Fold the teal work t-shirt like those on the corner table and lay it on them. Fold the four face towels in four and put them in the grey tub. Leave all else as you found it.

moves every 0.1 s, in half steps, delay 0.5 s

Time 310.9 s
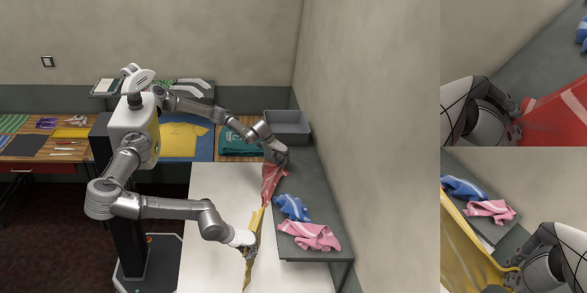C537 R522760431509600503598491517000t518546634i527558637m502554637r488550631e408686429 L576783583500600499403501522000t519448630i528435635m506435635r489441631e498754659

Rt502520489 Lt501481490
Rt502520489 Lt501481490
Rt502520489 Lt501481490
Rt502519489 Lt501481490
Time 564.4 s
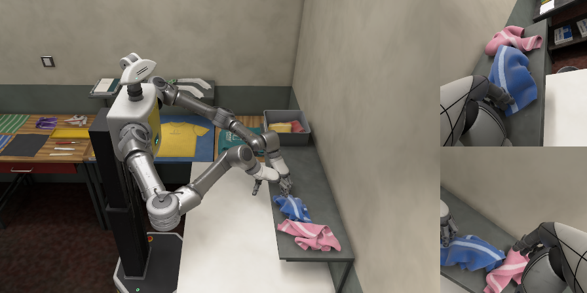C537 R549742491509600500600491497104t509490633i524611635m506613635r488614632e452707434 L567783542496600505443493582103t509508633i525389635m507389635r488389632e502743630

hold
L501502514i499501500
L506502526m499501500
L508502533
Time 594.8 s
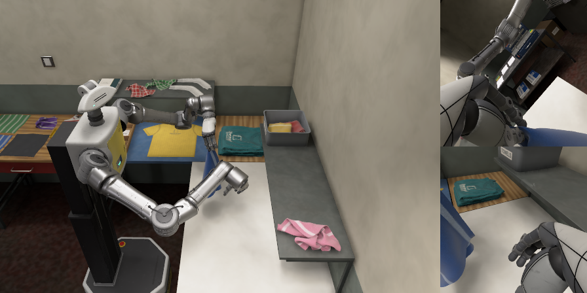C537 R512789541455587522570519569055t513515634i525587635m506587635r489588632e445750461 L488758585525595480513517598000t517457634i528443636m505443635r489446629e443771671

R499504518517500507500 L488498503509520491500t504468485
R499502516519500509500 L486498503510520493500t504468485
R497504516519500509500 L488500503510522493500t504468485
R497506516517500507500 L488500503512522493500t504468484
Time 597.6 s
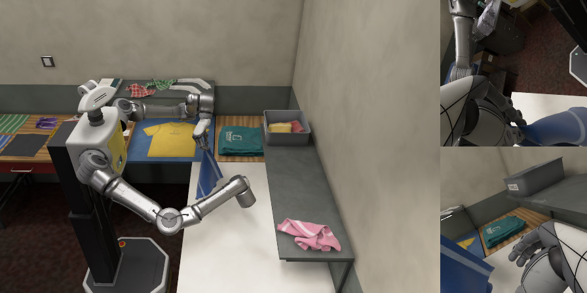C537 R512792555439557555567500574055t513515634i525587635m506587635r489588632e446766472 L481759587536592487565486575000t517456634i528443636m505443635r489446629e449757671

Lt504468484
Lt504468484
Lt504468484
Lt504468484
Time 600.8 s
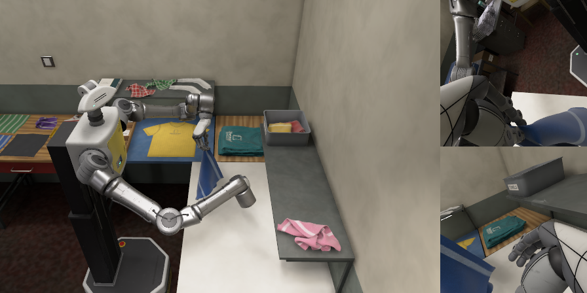C537 R512792555439557555567500574055t513515634i525587635m506587635r489588632e446766472 L481759586536592487565486575000t517456634i528443636m505443635r489446629e449757671

R492500505500498500500 L494496496t504468484
R490502507502494500500 L491496493t504468484
R489504509502492500500 L489496491t504468484
R489502511500490502500 L487496489t504468484
R485504513500488502500 L485494485t504468484
R483506515502488502500 L485492483t504468484
R481508515500488502500 L483492481t504468484
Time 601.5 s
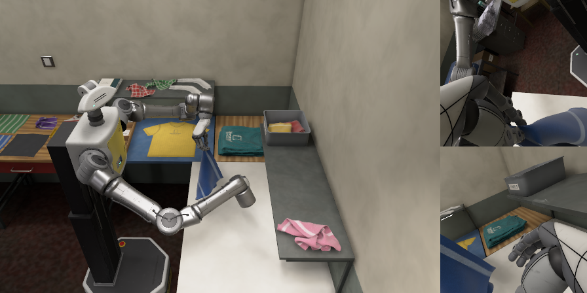C537 R512792556439557554566500575055t513515634i525587635m506587635r489588632e446766472 L481758586536592487564486575000t517456634i528443636m505443635r489446629e449757671

R479506518500486502500 L480492479t504468484
R479506518502484502500 L480492479t504468484
R477508518502482502500 L480492479t504468484
R477508520500482502500 L480494479t504468484
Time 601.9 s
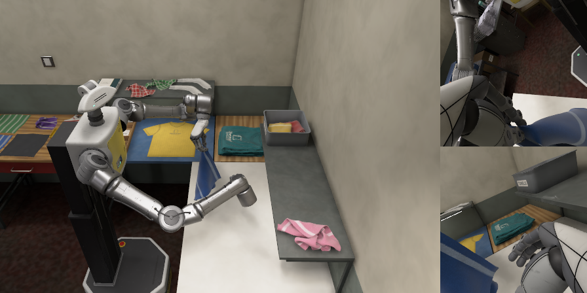C537 R509794558434556550560500580055t513515634i525587635m506587635r489588632e448766476 L478758583536592487564486575000t517456634i528443636m505443635r489446629e450757670

R479508520500484502500 L480494477t504468484
R479508520500484502500 L480492477t504468484
R477508520500484504500 L480492477t504468484
R479506518502484502500 L480492479t504468484
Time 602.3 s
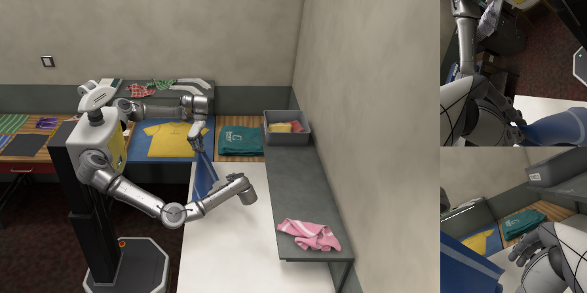C537 R505796561428554543551500586055t513515634i525587635m506587635r489588632e449767481 L475756579536592487564486575000t517456634i528443636m505443635r489446629e451756667

R481506517502486502500 L481492481t504468484
R483506513500488502500 L483494483t504468484
R483504513500488502500 L485494485t504468484
R485502511500490500500 L487494487t504468484
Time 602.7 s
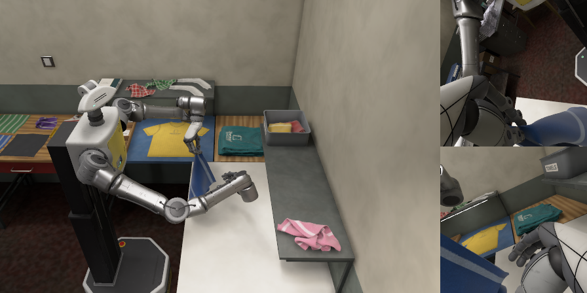C537 R501798565422553534540501592055t513515634i525587635m506587635r489588632e452767488 L471755574536592487564486575000t517456634i528443636m505443635r489446629e453755664

R487502509500492500500 L489496489t504468484
R490502505 L491496493t504468484
R492500505500498500500 L494496494t504468484
R494498502500498500500 Lt504468484
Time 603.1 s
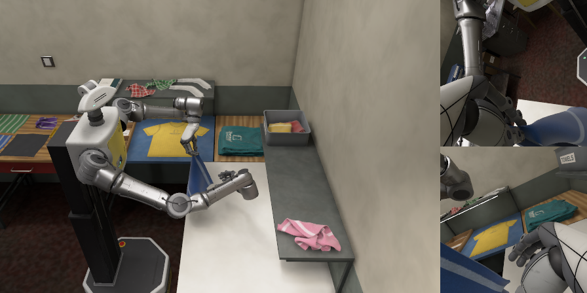C537 R498800568418551526531500595055t513515634i525587635m506587635r489588632e453767495 L468754570536592487564486575000t517456634i528443636m505443635r489446629e454755661

R496498500 Lt504468484
Lt504468484
Lt504468484
Lt504468484
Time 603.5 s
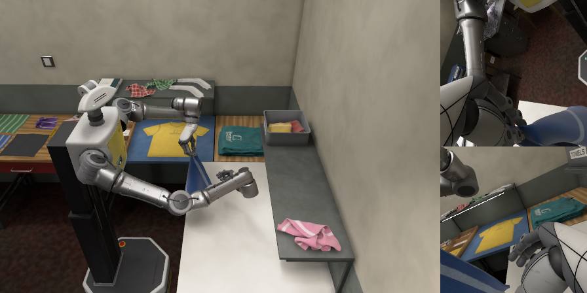C537 R496801570417550522526500597055t513515634i525587635m506587635r489588632e454766498 L466753568536592487564486575000t517456634i528443636m505443635r489446629e455754659

Lt504468484
Lt504468484
Lt504468484
Lt504468484
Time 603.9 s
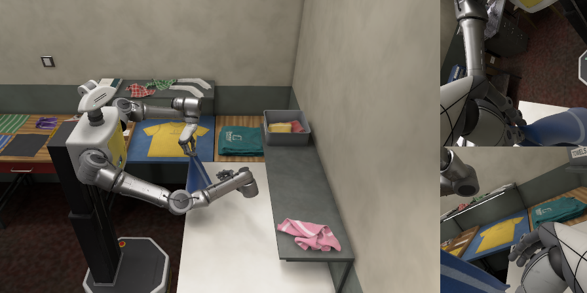C537 R496801570416550522525500597055t513515634i525587635m506587635r489588632e454766499 L466753568536592487565486575000t517456634i528443636m505443635r489446629e455754659

Lt504468484
Lt504468484
Lt504468484
Lt504468484
Lt504468484
Lt504468484
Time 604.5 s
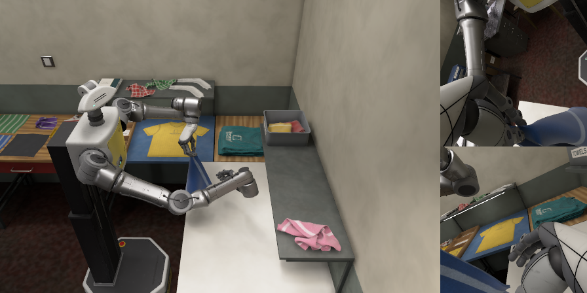C537 R496801570416550522525500597055t513515634i525587635m506587635r489588632e454766499 L466753568536592487565486575000t517456634i528443636m505443635r489446629e455754659

R494498500 Lt504468484
R490500501 Lt504468484
R484504501 Lt504468484
R480510501 Lt504468484
R474512502e495510488 Lt504468484
R470514504 Lt504468484
R470514504 Lt504468484
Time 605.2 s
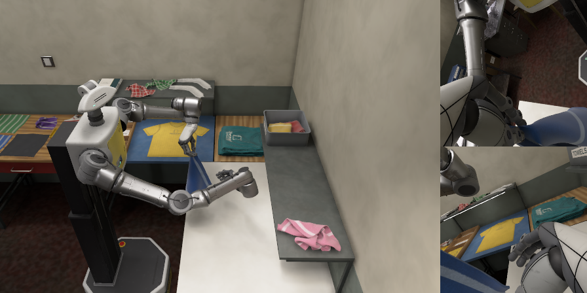C537 R495801570416550522525500597055t513515634i525587635m506587635r489588632e454766499 L466753568536592487564486575000t517456634i528443636m505443635r489446629e455754659

R468516504 Lt504468484
R472516504 Lt504468484
R474514504 Lt504468484
R480510503 Lt504468484
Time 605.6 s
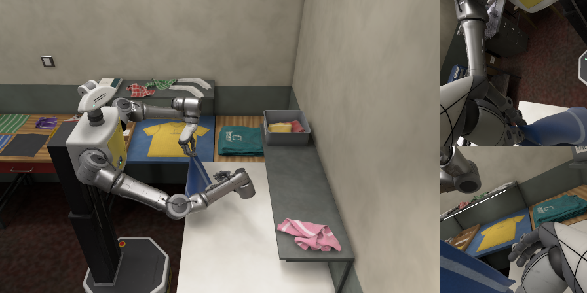C537 R491803571416550521525500597055t513515634i525587635m506587635r489588632e452769495 L466753568536592486565486575000t517456634i528443636m505443635r489446629e455754659

R486504501 Lt504468484
R490502501 Lt504468484
Lt504468484
Lt504468484
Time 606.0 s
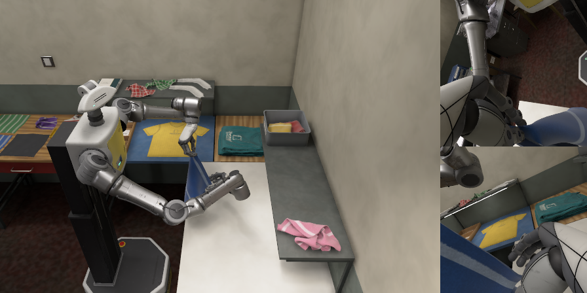C537 R486807572416551522525500597055t513515634i525587635m506587635r489588632e449774491 L466753568536592486565486575000t517456634i528443636m505443635r489446629e455754659

Lt504468484
Rt500501500 Lt504468484
Rt501504500i500496500m500496500r500496500 Lt504468484
Rt501505500i500495500m500495500r500495500 Lt504468484
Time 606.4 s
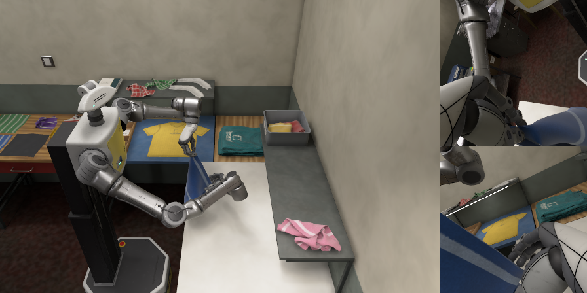C537 R483809573416550522525500597055t513515634i525587635m506587635r489588632e447776490 L466753568536592487565486575000t517456634i528443636m505443635r489446629e455754659

R498496500t501505500i500495500m500495500r500495500 Lt504468484
Rt501504500i500495500m500495500r500495500 Lt504468484
Rt501504500i500495500m500495500r500495500 Lt504468484
Rt501504500i500495500m500495500r500494500 Lt504468484
Rt501504500i500495500m500495500r500494500 Lt504468484
Rt501504500i500495500m500495500r500494500 Lt504468484
Rt501504500i500495500m500495500r500494500 Lt504468484
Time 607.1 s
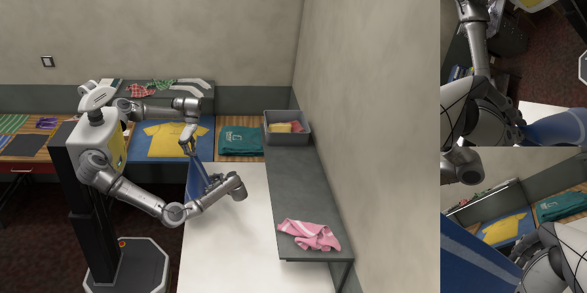C537 R483809573416550522525500597046t513520634i525582636m506582635r489583632e447776490 L466753568536592487565486575000t517456634i528443636m505443635r489446629e455754659

Rt501504500i500495500m500495500r500494500 Lt504468484
Rt501504500i500495500m500495500r500494500 Lt504468484
Rt501504500i500495500m500495500r500494500 Lt504468484
Rt501504500i500494500m500495500r500494500 Lt504468484
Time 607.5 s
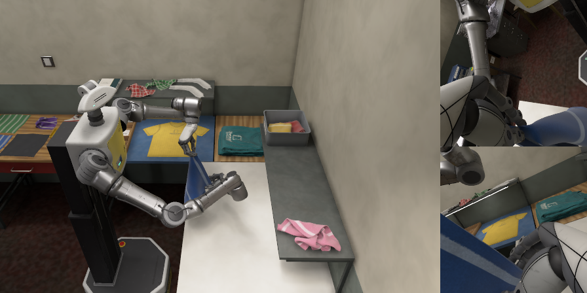C537 R484808573416550522525500597035t514524634i525575636m506576635r489576632e448776490 L466753568536592487565486575000t517456634i528443636m505443635r489446629e455754659

Rt501504500i500494500m500495500r500494500 Lt504468484
Rt501504500i500494500m500495500r500494500 Lt504468484
Rt501504500i500494500m500495500r500494500 Lt504468484
Rt501504500i500494500m500495500r500494499 Lt504468484
